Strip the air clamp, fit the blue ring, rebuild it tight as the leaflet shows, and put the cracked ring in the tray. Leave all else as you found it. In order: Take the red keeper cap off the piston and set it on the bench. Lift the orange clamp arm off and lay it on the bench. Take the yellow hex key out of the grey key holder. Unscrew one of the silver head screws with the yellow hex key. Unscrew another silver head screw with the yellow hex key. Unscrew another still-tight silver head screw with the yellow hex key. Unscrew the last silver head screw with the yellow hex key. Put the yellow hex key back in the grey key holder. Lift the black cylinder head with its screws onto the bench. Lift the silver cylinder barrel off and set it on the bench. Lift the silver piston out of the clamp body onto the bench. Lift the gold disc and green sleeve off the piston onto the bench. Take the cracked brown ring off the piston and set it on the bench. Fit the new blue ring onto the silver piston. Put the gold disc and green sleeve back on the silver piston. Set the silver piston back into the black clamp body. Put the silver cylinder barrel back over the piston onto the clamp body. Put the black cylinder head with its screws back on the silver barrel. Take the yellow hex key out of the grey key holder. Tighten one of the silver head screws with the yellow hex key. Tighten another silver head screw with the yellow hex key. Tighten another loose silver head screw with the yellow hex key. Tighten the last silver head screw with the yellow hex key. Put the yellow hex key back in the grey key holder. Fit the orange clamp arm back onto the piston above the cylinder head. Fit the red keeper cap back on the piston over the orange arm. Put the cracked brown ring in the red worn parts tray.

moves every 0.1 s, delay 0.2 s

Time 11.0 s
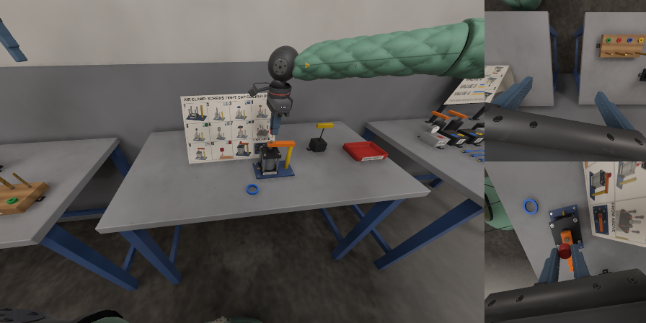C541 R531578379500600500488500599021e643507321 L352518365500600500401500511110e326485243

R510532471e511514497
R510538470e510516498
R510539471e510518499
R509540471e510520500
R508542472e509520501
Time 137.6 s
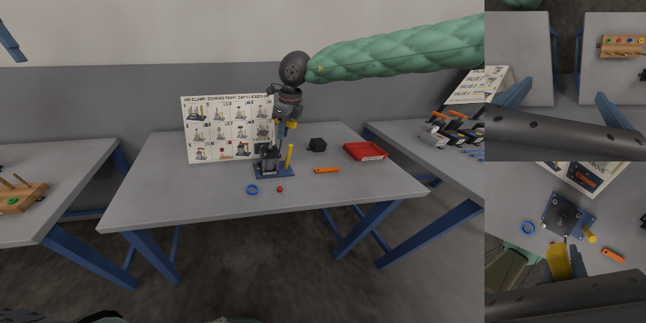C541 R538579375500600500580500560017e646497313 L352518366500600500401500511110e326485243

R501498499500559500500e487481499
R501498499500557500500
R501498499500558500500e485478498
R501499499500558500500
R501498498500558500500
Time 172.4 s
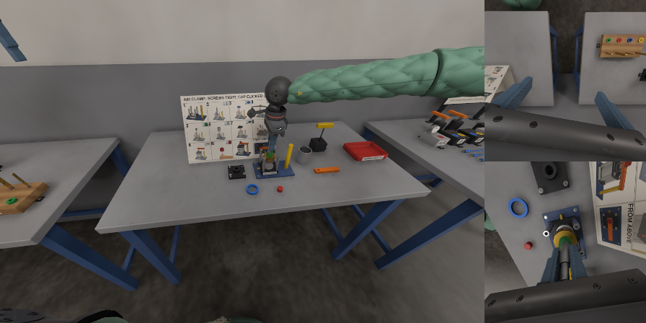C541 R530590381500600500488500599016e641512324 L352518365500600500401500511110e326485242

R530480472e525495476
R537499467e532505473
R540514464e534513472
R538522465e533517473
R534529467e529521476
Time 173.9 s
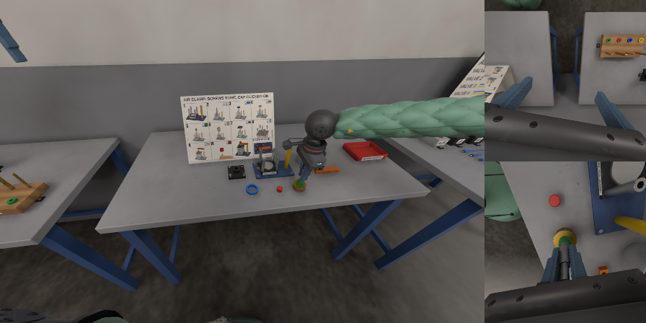C541 R559611355500600500488500599016e669526301 L351518366500600500401500511110e325485243

hold
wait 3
R500499499
hold
hold
hold
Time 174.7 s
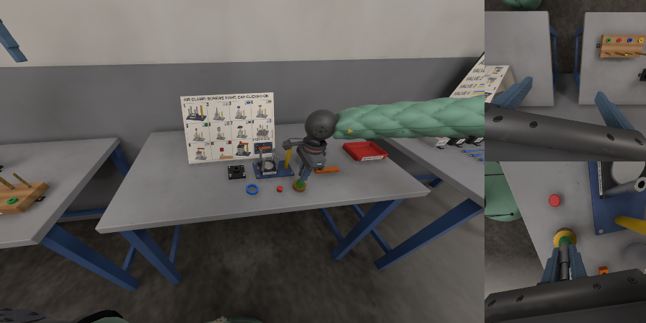C541 R559611355501600500488500599016e668525301 L351518366500600500401500511110e325485243

R501500499500500501540
R501500499500500501540
R500500499500500500540
R500499499500500500529
R501499499
hold
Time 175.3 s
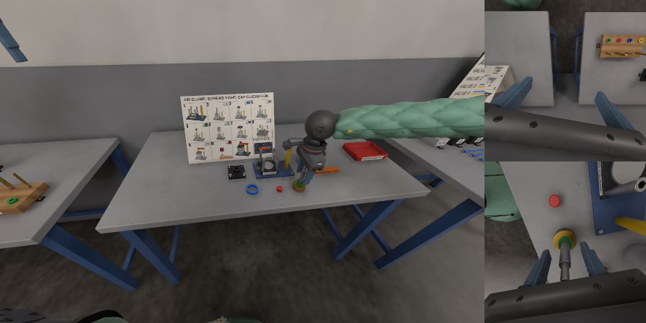C541 R558611355500600500488500599057e668526302 L351518366500600500401500511110e325485243

R501499498500500502500
R500498499500500507500
R500498499499500512500
R499497499498500516500
R499496499498500518500e518518479
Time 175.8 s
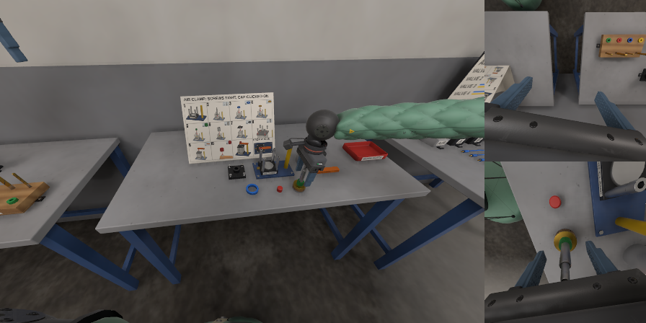C541 R558611355493600499488500599070e672529297 L351518366500600500401500511110e325485243

R499496499498500519500e516518479
R499496499498500519500
R499498499497500520500
R499500499497500520500
R499505499497500519500
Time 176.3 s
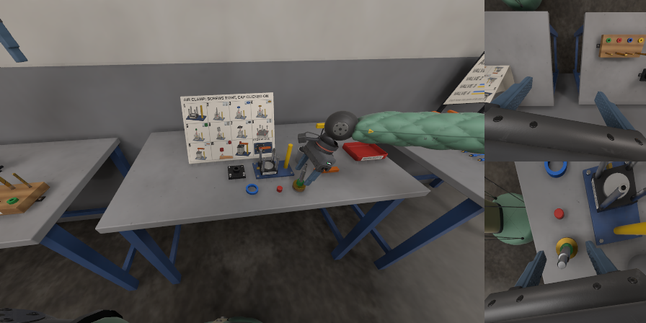C541 R557610355462592496488500599070e681539285 L351518366500600500401500511110e325485243

R500512499498500517500
R500520499499500513500
R500521499500500508500
R500516499e499506503
R501509499e498502504
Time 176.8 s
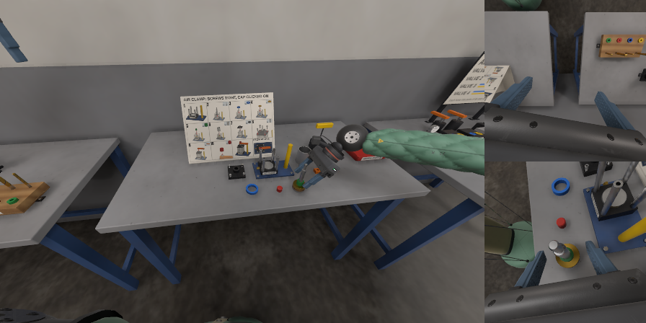C541 R556618355436577492487500599070e685551279 L351518366500600500401500511110e325485244

R501503499
hold
hold
hold
R500499499500500500460
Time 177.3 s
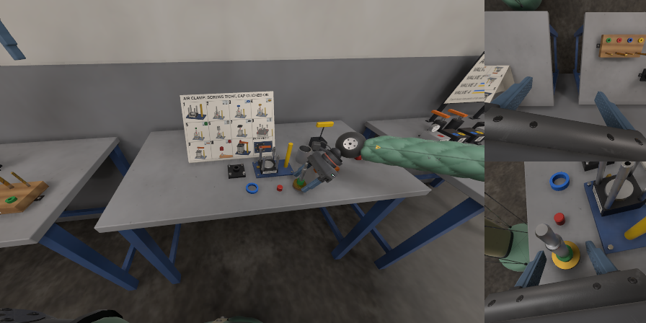C541 R557619355436577492488500599070e685551279 L351517366500600500401500511110e325484244

R500499499500500500460
R501499499500500500460
R501499499500500500460
R501499499500500500490
R501499499500500500490
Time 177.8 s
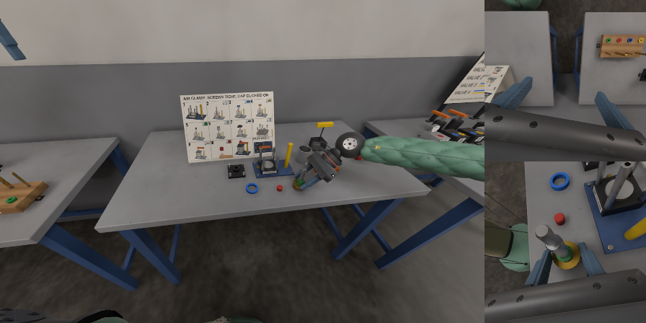C541 R557619355436577492488500599048e685551279 L351517366500600500401500511110e325484244

R501491499500500500490
R501477499
R501461499
R501450499500500500500e500482498
R501444499
R501444499
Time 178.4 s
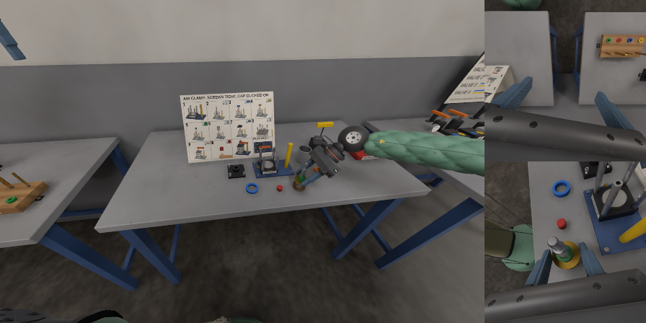C541 R557608355436577492488500599048e686546277 L351517366500600500401500511110e325484243

R508452500
R520465501
R531488502e507500483
R537513503e506507484
R535532503e506513486
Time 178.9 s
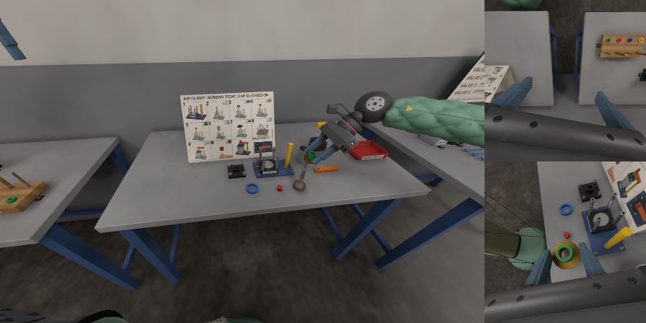C541 R562585356436577492488500599048e688541270 L351517366500600500401500511110e326484244

R528543503
R519546502
R513548501
R508547499e498513506
R505542499e498510507
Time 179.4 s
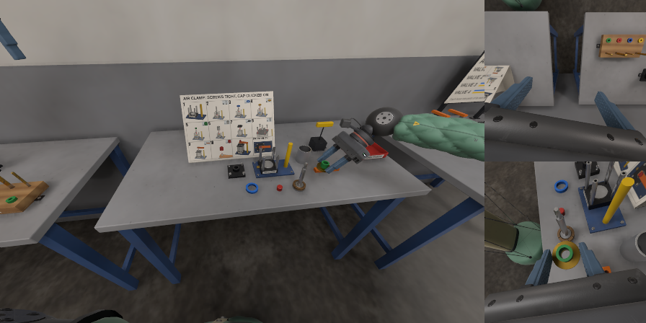C541 R576605358436576492487500599048e690549265 L351516366500600500401500511110e325484244

R502531499
R501519499
R501509499
R501505499
R500503499
